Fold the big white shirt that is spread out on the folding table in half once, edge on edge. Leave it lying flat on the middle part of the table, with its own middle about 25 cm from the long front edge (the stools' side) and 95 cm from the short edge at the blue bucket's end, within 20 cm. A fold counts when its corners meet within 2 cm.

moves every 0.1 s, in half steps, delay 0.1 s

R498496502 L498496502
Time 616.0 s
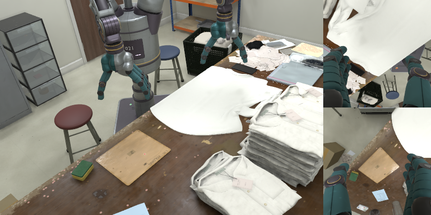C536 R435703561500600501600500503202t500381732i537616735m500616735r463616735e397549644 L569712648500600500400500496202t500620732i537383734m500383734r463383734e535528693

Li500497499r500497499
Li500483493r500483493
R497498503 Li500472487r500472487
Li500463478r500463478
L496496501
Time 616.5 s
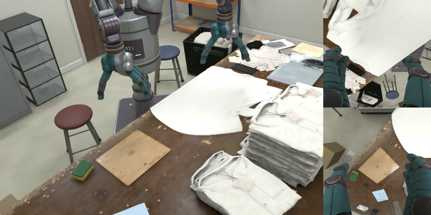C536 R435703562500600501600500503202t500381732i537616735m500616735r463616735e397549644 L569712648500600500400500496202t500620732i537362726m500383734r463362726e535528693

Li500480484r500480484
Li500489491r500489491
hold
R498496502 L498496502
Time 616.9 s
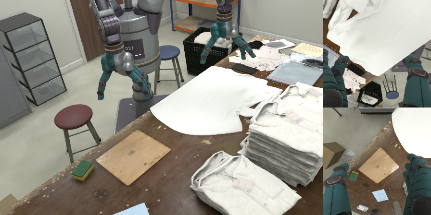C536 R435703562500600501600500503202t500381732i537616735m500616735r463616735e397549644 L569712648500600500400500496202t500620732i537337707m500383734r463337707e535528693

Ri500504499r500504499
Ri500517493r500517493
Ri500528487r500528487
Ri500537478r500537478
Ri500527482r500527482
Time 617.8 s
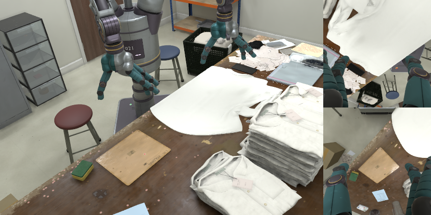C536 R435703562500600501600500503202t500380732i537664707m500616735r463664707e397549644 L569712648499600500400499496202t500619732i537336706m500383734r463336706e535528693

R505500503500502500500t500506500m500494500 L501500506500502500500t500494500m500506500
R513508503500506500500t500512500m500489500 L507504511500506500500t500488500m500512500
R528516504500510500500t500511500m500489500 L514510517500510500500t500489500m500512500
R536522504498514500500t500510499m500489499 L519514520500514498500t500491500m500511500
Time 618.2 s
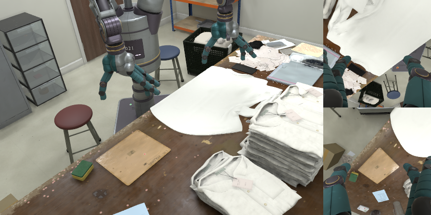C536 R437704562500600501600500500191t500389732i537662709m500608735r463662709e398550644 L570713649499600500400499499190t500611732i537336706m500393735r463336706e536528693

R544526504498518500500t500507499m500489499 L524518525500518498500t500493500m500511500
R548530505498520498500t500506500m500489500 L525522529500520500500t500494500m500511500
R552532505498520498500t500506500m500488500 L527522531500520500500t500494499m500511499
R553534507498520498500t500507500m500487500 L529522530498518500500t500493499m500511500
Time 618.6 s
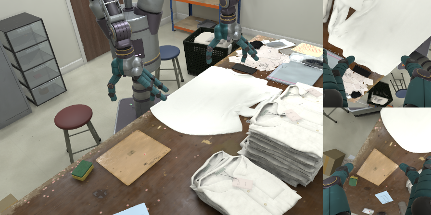C536 R447710562500600501599500487168t500398732i537662709m500594734r463662709e406555643 L575718654500600501401500512168t500602733i537336706m500406735r463336706e541531693

R553534507498520498500t500508500m500488500 L529522530498518498500t500492499m500512500
R551532507498518498500t500508500m500488500 L528524533500520498500t500491500m500513500
R551532507500518498500t500509500m500487500 L527524531500520498500t500491500m500512500
R552532505500520498500t500509500m500488500 L527522529500520500500t500491500m500512500
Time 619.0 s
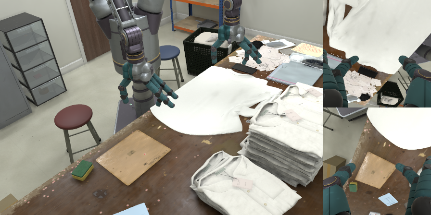C536 R458718563500600500596500472144t500406732i537662709m500579734r463662709e415561642 L582724660500600500404500527144t500593732i537336706m500421734r463336706e547535695

R552534505498520498500t500509500m500488500 L529522530500520500500t500491500m500512500
R553534507498518498500t500510500m500488500 L529522530500520498500t500491500m500512500
R553532507498518498500t500510500m500488500 L529524530500520498500t500490500m500512500
R552532505498520498500t500511500m500488500 L527524531500518498500t500489500m500512500
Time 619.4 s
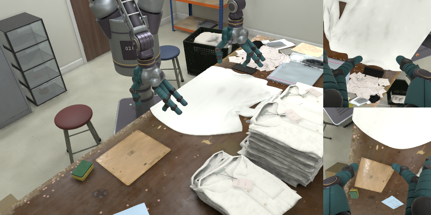C536 R469726564500600501591500458119t500417732i537662709m500564734r463662709e425569642 L588729665500600500409500541120t500584732i537336706m500435734r463336706e554540698

R553532507497520497500t500511500m500495500 L527524531498518498500t500489500m500505500
R553534507497518497500t500510500m500496500 L528522533498520498500t500489500m500505500
R551534507498518498500t500509500m500498500 L527524531500520498500t500490500
R553534507498520498500t500511500 L529526528500520498500t500489500
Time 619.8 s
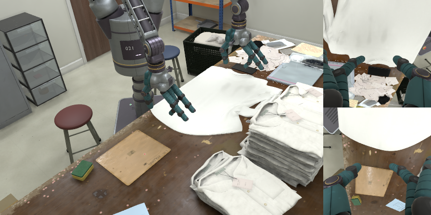C536 R481734565500600501584500445100t500428732i537662709m500556734r463662709e433577642 L594735671500600499416500554099t500571732i537336706m500444734r463336706e560544702

R552536505496520499500t500511500 L527528527500520498500t500488500
R548540504495518497500t500500499m500499500 L527530531500518500500t500498500i500501501m500504500r500501501
R546542506497512497500t500504499i500500499m500490499r500500499 L525536529500514500500t500492499i500507506m500515498r500507506
R544542504t500503500i500502498m500499500r500502498e534564505 L527540529t500496500i500500501m500499500r500500501
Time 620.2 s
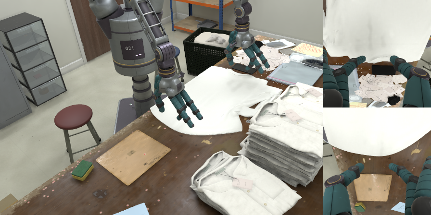C536 R491742566500600500575500434090t500436732i537662709m500555735r463662709e442588644 L600742677500600500425500566087t500562732i537336707m500447735r463336707e567550705

R542542505t500505500m500501500e530564506 L522540524t500493499i500501501m500504499r500501501
R538540504t500505500 L521538522t500498500i500496497m500492501r500497497
R528534504i500506494r500506494 L515532519i500498498r500498498
R521526503 L511524514
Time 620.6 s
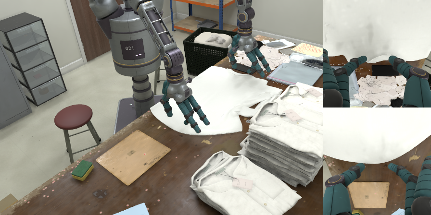C536 R500751566500600500574500433084t500441732i537660710m500553734r463660710e448600644 L605752681500600500426500567079t500557731i537336707m500449734r463338708e573558706

R511514502 L505514511
R503504503i500506494r500506494 L501504506
R498496500i500506494r500506494 Li500496496
Li500496496
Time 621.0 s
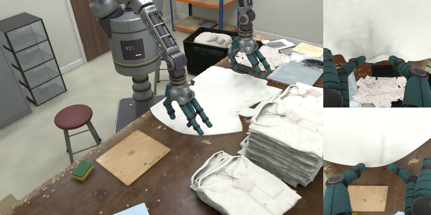C536 R503755567500600500574499433083t500442732i537660711m500554734r463660711e449605645 L607755683500600500426500567083t500557731i537342712m500446735r463336707e575562707

Li500496496
Li500496496
Li500496496
R497492503 L497492503i500496496
R495492503 Li500496496
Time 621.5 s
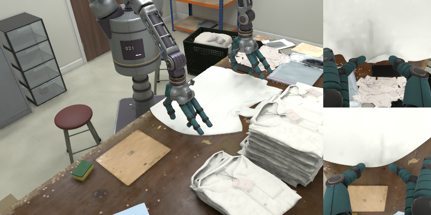C536 R503755566501600499574499433083t500442732i537660711m500554734r463660711e449604645 L607755683500600500426501567083t500557731i537345715m500446735r463336707e575562707

Li500495496
Li500494495
hold
R498500502 L498498500i500494494
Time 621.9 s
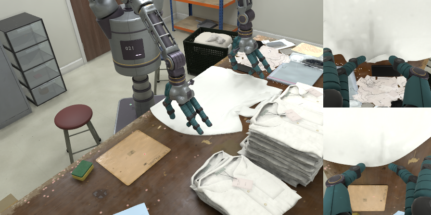C536 R502754566501600499574499433083t500442732i537660711m500554734r463660711e449604645 L607754683501600500426501567083t500557731i537344714m500446735r463336707e575561707

R501514504 L496514499i500494494
R503532505500500502500 L493532497
R503544505 L493544497i500489490
R503544503 L498544498500500500500
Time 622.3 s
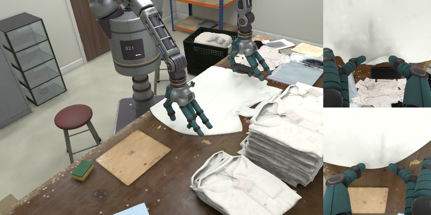C536 R503759567500600500574500433083t500442732i537660711m500554734r463660711e450608645 L606759682500600500426500567083t500557732i537345714m500446735r463336707e576564705

R500534502 L498534500
R498524502 L497522503i500494494
R497512505 L497510503
Rm500502501 Li500496496
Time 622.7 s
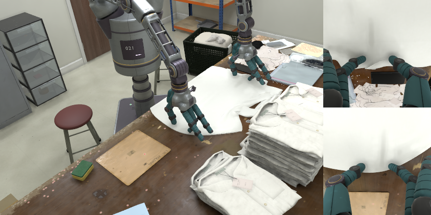C536 R503765567500600500574500433083t500442731i537660711m500553734r463660711e450616644 L606765682500600500426500567082t500557731i537338709m500446734r463336707e578571703

Rt500501501 Lt500501501m500499501
hold
Rt500502501
Rt500503501i500505496m500498501r500505496 Lt500497501i500497497m500502501
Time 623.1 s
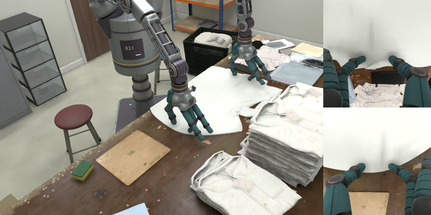C536 R503764567499600500574500433083t500442732i537660711m500554734r463660711e450616644 L606765682500600500426500567082t500557732i537339709m500446734r463336707e578571703

R497510503t500505500m500496501 L497508503t500495500m500504501
R497508503 L497506503
Rt500505500m500495500 Lt500495500m500504501
R497508505t500505500m500495500 Lt500495500m500504500
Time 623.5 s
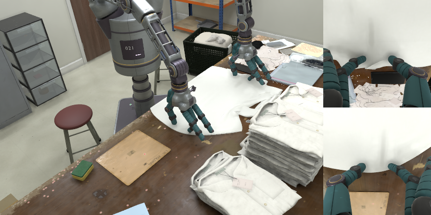C536 R503764567499600500574500433080t500444732i537664707m500552735r463664707e450616644 L606765682500600500426500567079t500555732i537340711m500447734r463336707e578571703

Rt500501500m500495500 Lt500495500m500500501
Rm500495500 Lt500495500
Rm500495500 Lt500499500
Rm500495500 Lt500491498i500498498m500513498r500504504
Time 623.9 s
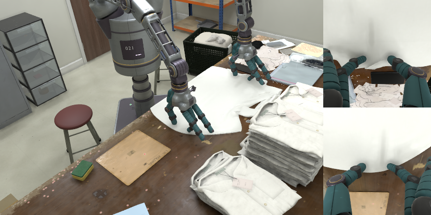C536 R503764567499600500574500433076t500444732i537664707m500548734r463664707e450616644 L606765682500600500426500567076t500552732i537340711m500448734r463336707e578571703

Rm500495500 Lt500483496i500503502m500526494r500509507
Rm500495500 Lt500477494i500508506m500535491r500510508
Lt500478495i500509507m500529492r500510508
Rm500495500 Lt500481496i500506505m500520495r500510507
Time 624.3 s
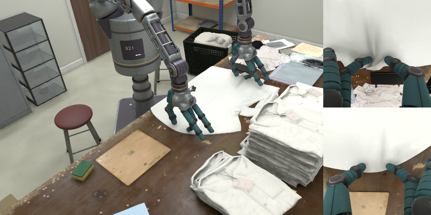C536 R503764567499600500574500433072t500444732i537664707m500544734r463664707e450616644 L606766682500600500426499567033t500537728i537351719m500475728r463345714e579571702

L498498502t500484498i500503502m500513498r500510507
Rm500496500 Lt500486498i500502501m500511498r500511507
Rm500496500 Lt500488499m500510499r500511507
Rm500496500 Lt500489498i500504502m500510498r500511506
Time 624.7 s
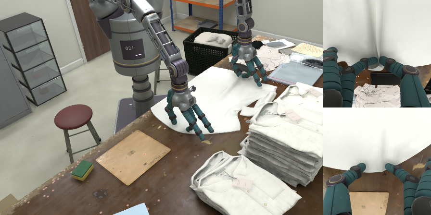C536 R503764567499600500574500433069t500444732i537664707m500541734r463664707e450616644 L606766682500600500426500567001t500520726i537357723m500490725r463357722e579572702

Rm500496500 Lt500489498i500506503m500511497r500511506
Rm500496500 Lt500488497i500506504m500513496r500511506
R497506503m500496500 L498496502t500487496i500507504m500514495r500509505
R497504503 Lt500487496i500506503m500515495r500507503
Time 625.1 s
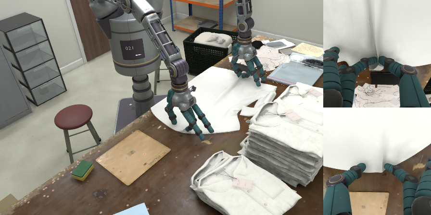C536 R503764567499600500574501433064t500444732i537664707m500537734r463664707e450616644 L606765682500600500426500567000t500518728i537364728m500490727r463372730e579571703

Rm500496501 Lt500486495i500502501m500516494
L500498500i500502501m500517494r500502501
R497502505m500496500 L500498500t500485494i500503501m500518493
Rm500495500 Li500503501
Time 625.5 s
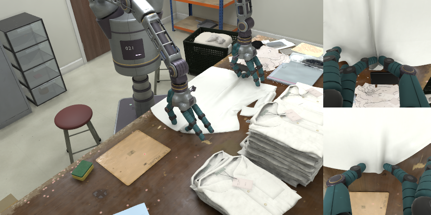C536 R503764567500600500574500433062t500444732i537664707m500534735r463664707e450616644 L606765682500600500426500567000t500518729i537367729m500490728r463375732e579571703

Rm500495500 L498498502t500484494i500502501
Rm500495500 Li500503501
Rm500495500 Lm500519492
Rm500495500 Lt500483493
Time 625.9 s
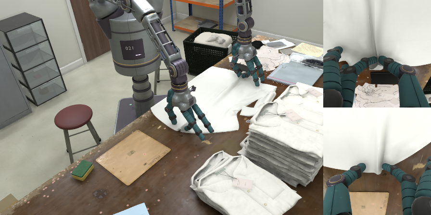C536 R503764567500600500574500433057t500444732i537664707m500529734r463664707e450615644 L606765682500600500426500567000t500518729i537372731m500490729r463376732e578571703

Rm500495500 Li500503501
Rm500495500
Rm500495500 L500498500
Rm500495500 Lm500520491
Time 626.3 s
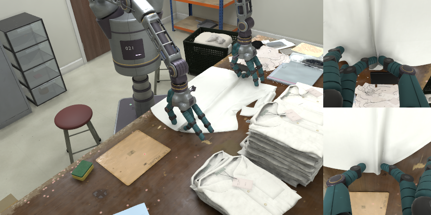C536 R503764567499600500574500433052t500444732i537664707m500524734r463664707e450615644 L606765682500600500426500567000t500518730i537375732m500489729r463376732e578571703

Rm500496500
Rm500496500
Rm500496500
Rm500496500
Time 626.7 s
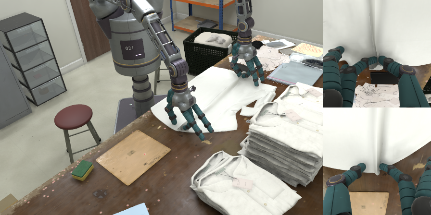C536 R503764567499600500574500433047t500444732i537664707m500519734r463664707e450615644 L606765682500600500426500567000t500518730i537375732m500490729r463376732e578571703

Rm500496500
Rm500496500
Rm500496500
Rm500496500
